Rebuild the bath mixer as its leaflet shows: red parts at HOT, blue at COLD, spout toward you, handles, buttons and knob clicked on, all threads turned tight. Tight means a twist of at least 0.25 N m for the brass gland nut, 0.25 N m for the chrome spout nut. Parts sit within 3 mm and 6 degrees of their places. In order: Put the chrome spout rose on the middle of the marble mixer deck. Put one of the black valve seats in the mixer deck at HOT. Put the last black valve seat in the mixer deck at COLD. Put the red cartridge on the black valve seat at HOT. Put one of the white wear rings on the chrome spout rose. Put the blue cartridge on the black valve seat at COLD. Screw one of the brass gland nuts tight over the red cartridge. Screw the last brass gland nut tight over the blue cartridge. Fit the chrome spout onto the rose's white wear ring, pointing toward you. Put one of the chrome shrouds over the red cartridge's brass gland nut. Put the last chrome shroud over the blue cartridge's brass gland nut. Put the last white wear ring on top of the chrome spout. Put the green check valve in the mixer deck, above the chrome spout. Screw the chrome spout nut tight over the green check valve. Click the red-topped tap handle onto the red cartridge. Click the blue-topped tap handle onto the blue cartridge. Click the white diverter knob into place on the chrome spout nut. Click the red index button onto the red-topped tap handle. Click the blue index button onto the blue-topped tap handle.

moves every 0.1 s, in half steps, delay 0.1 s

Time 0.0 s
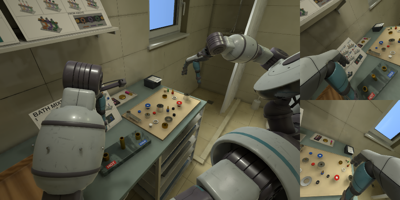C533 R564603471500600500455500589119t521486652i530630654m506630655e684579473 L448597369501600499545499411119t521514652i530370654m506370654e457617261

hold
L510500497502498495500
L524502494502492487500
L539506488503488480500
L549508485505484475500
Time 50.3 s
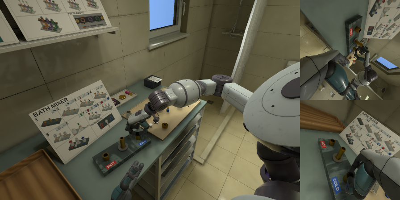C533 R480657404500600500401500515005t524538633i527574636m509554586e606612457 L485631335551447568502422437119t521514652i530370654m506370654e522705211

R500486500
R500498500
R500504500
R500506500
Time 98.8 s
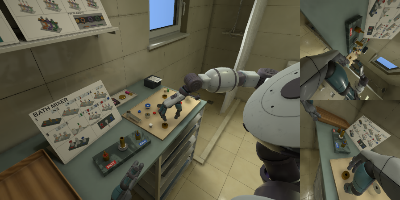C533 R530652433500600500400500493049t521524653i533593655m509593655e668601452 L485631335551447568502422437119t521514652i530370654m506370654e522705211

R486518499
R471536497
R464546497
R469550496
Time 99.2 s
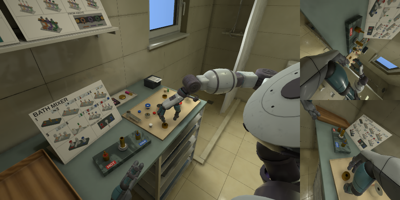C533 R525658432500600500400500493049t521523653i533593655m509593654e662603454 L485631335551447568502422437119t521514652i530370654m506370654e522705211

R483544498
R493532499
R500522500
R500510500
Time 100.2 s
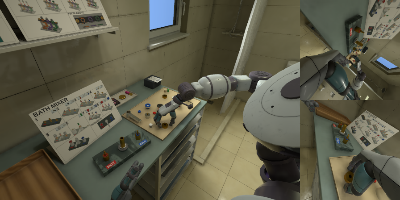C533 R522666432500600500400500493046t522524653i533591655m509591654e660606454 L485631335551447568502422437119t521514652i530370654m506370654e522705211

Rt500504500i500495500m500495500
Rt500503500i500495500m500495500
Rt500503500i500495500
Rt500503500i500495500m500501500
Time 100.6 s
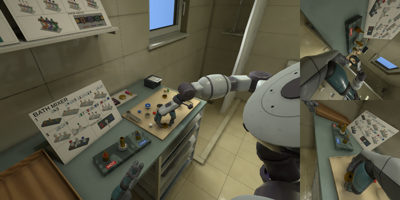C533 R522666432500600500400500493035t522529653i533585655m509585654e660606454 L485631335551447568502422437119t521514652i530370654m506370654e522705211

Rt500499500i500495500
Rt500502500i500499500m500498500
Rt500507499i500498499m500495499
hold
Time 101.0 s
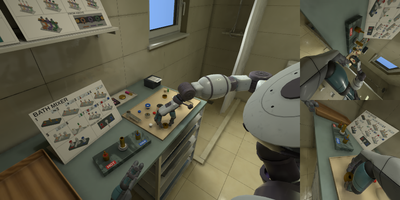C533 R522666432500600500400500493034t522529653i534583655m509585654e660606454 L485631335551447568502422437119t521514652i530370654m506370654e522705211

Rt500506499i500498499
Rt500506498i499497499m500496499
Rt501508498i499496499
hold
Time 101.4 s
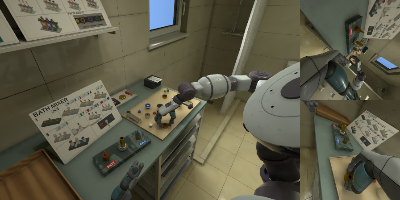C533 R522666432500600500400500493032t522531653i534583654m509584654e660606454 L485631335551447568502422437119t521514652i530370654m506370654e522705211

Rm500496499
Rt501508499i500496499
R500496500t501509499
R500488500m500495499e503488501
R500470500i499495499
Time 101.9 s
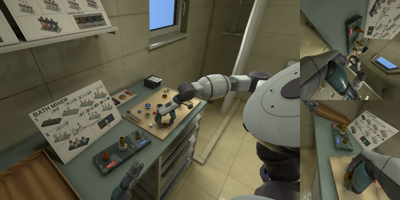C533 R522666432500600500400500493032t522531653i534583654m509584654e660605454 L485631335551447568502422437119t521514652i530370654m506370654e522705211

R500452500t500509498
R492432493t500510498
R476418481
R455420463t501511497e444470514
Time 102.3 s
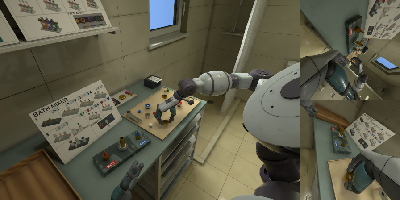C533 R521655431500600500400500493031t522531653i533582654m509583655e658602455 L485631335551447568502422437119t521514652i530370654m506370654e522705211

R433440447m499495498
R420462436
R414480433
R413484431500498500500e388488510
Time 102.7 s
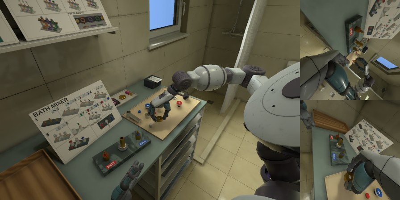C533 R507644420500600500400500493031t522531653i533583654m509583654e639598459 L485631335551447568502422437119t521514652i530370654m506370654e522705211

R414486428e386482504
R414484428e385484498
R414484428e387486493
R413486431e386486486
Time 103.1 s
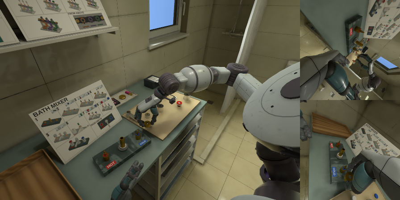C533 R489641406501600500400501492031t522531653i533583654m509583654e615595459 L485631335551447568502422437119t521514652i530370654m506370654e522705211

R412486429501498502500e388484481
R412486429e387488475
R414484428e391488470
R415486430e395486465
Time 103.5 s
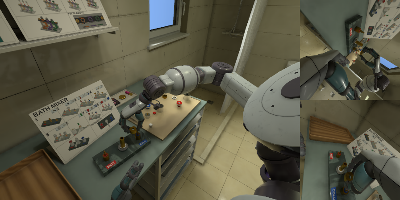C533 R471638392501600500400501491031t522531653i533583654m509583654e592592454 L485631335551447568502422437119t521514652i530370654m506370654e522705211

R413484431e397484460
R416486432e402488457
R419488434e407490454
R431494444501498502500e424496459
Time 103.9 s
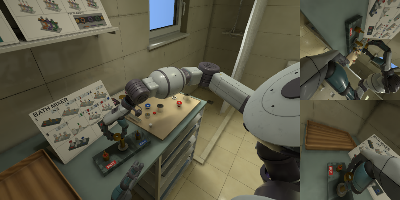C533 R453635378501600500400501491031t522531653i533583654m509583654e571589446 L485631335551447568502422437119t521514652i530370654m506370654e522705211

R446510454e442506468
R464526471e464510479
R482538487
R495538498
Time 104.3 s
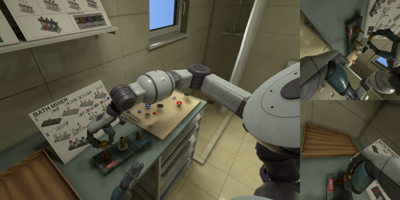C533 R443638370501600500400501490031t522531653i533583654m509583654e562590441 L485631335551447568502422437119t521514652i530370654m506370654e522705211

R502532499
R500516500t500511498i499494499m500494498
R500506500
hold
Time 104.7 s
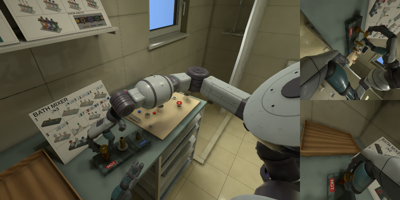C533 R443643370500600500400500490031t522531653i533583654m509583654e562593441 L485631335551447568502422437119t521514652i530370654m506370654e522705211

hold
hold
hold
R500508500
R500516500
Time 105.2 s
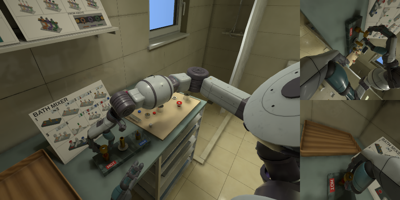C533 R443643370500600500400500490031t522531653i533582655m509583654e562594441 L485631335551447568502422437119t521514652i530370654m506370654e522705211

R500528500
R500530500
R500528500
R500518500
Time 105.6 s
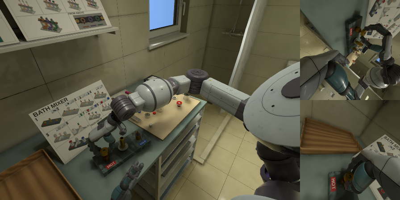C533 R443649370500600500400500490031t522531653i533582655m509583654e562597441 L485631335551447568502422437119t521514652i530370654m506370654e522705211

R500508500
hold
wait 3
R499500498
R499502498
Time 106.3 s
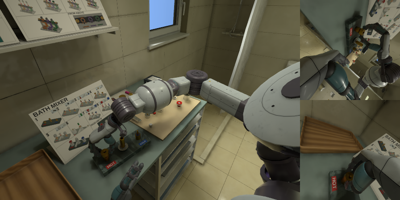C533 R443650370500600500400500490031t522531653i533582655m509583654e562598441 L485631335551447568502422437119t521514652i530370654m506370654e522705211

R501508497
R502514499e500502500
R500518500e500502500
R500514500
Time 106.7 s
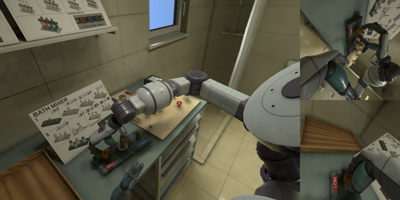C533 R443653370500600500400500490031t522531653i533582655m509583654e561598441 L485631335551447568502422437119t521514652i530370654m506370654e522705211

R500510500
hold
hold
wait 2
R500502500500516500500
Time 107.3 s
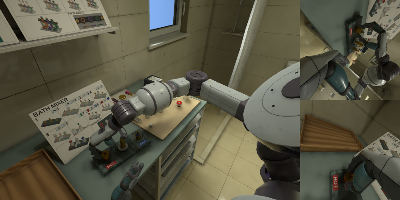C533 R443654370500600500400500490031t522531653i533582655m509583654e561599441 L485631335551447568502422437119t521514652i530370654m506370654e522705211

R498502501500538500500
R497502499500566500500e468508479
R497502499500586500500
R496502500502604499500e431496448
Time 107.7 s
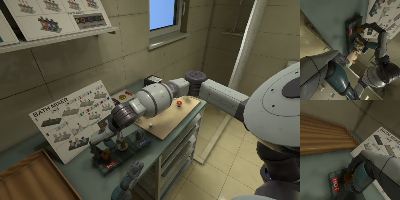C533 R443654370500600499403500522031t521531653i533582655m509583654e556600438 L485631335551447568502422437119t521514652i530370654m506370654e522705211

R496502500502614499500
R496502500504620498500e409496419
R496502502504622498500e405498408
R496502502505622497500e411456402
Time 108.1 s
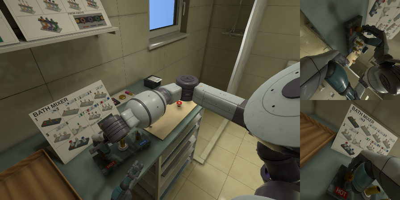C533 R442654370499600498448502585031t521530653i533581654m509583654e540600424 L485631335551447568502422437119t521514652i530370654m506370654e522705211

R496502502505622497500e419414396
R497500504505622497500e434420402
R497500504503620496500e441436402
R497500504501592497500e459456427
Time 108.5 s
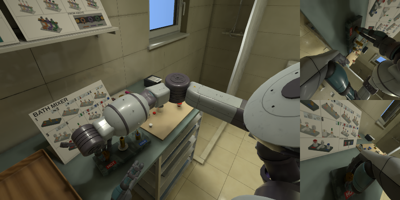C533 R442654371499600499530501595031t520531653i533581654m509583654e526586405 L485631335551447567502422437119t521514652i530370654m506370654e522705211

R496498502502546499500
R498500501
hold
Rt504511498i500496499m500495498
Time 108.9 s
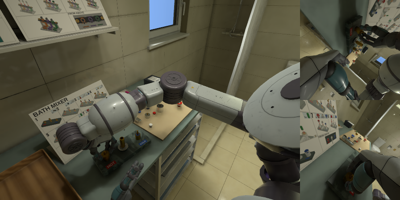C533 R442654371500600500558500582031t519531653i533581654m509583654e524583401 L485631335551447568502422437119t521514652i530370654m506370654e522705211

R499500503t502505499i500498499m500497499
R500500504500496500500t499500500i499500500m500499500
R500500504500490500500t499499500i500501500m500501500
R499500503500486500500i500501500
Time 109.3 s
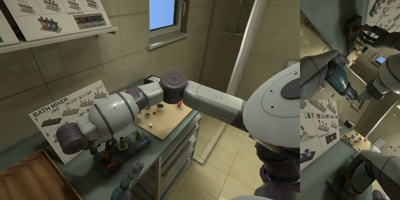C533 R442654371500600500555500584033t519529653i533582654m509583654e524582401 L485631335551447568502422437119t521514652i530370654m506370654e522705211

R500502500500470500500t500500499i500502500m500502500
R500502500500450500500t500499500i500502500m500502500e519502531
R500500500500424500500t500496500i500506500m500505500
R499500498500400500500t501496500i500506500e546462557
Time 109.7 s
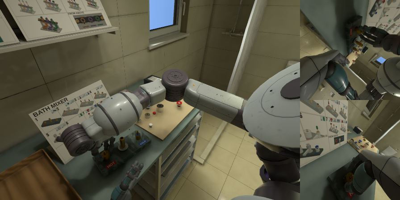C533 R442654371500600500525500597038t519527653i533584654m509586654e528582406 L485631335551447568502422437119t521514652i530370654m506370654e522705211

R501500497498386501500t502498500e561450567
R502500495498382501500
R504500495498382501500t501502500i501501500
R504500498496380502500
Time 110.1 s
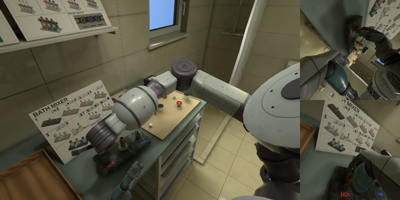C533 R442654370501600501447500585044t521525653i533589654m509590654e541575421 L485631335551447568502422437119t521514652i530370654m506370654e522705211

R504500500496384502500e588518589
R504502500496390502500
R504500498496400502500e572520561
R503502501495412503500
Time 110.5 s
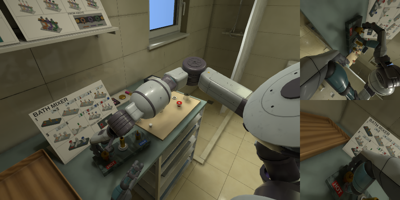C533 R443655370501600502403501523043t521526653i534590654m509590654e556579435 L485631335551447568503422437119t521514652i530370654m506370654e522705211

R501498502495422503500
R501502502496428500500e529526525
R501500502496432500500
R501500502496434500500
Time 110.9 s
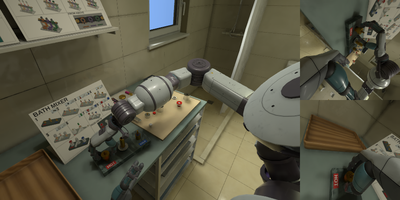C533 R443655370500600501404501472043t521526653i534590654m509590654e562583440 L485631335551447568502422437119t521514652i530370654m506370654e522705211

R501500502496434500500e502548508
R501500502498432501500e487544498
R500500500498430501500
R500502500497428499500e465564482
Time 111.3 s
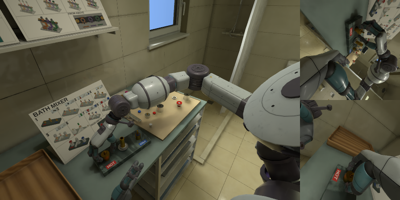C533 R444655370499600501428500431043t521526653i534590654m509590654e561593440 L485631335551447568502422437119t521514652i530370654m506370654e522705211

R499500503497422499500
R499500503499414498500e441550457
R498502501499406498500
R497500499501396497500e411520423
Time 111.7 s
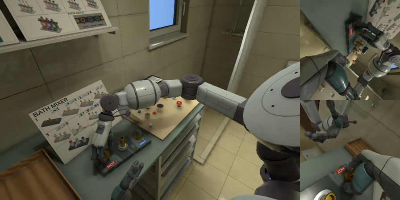C533 R444655371499600500479500402043t521526653i534590654m509590654e551604433 L485631335551447568502422437119t521514652i530370654m506370654e522705211

R498502501501386497500
R496498500501382497500e397492392
R496502500501382497500e404480388
R496500497504390498500m501500500
